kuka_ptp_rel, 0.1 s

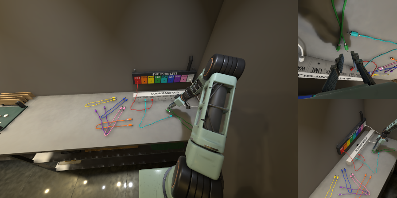R joints 28 51 6 96 -133 -34 65, 595 -106 76, 32 38 -87, -76 64 0, 29. Torso joints 416. Base. Head -4 44. Camera 2 129 756, 72 -5 -69, -7 -100 0

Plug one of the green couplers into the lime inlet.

PTP_REL {A1 0.32, A2 1.05, A3 0.40, A4 -0.03, A5 0.62, A6 0.86, A7 -1.15}
GRIP(23.5)
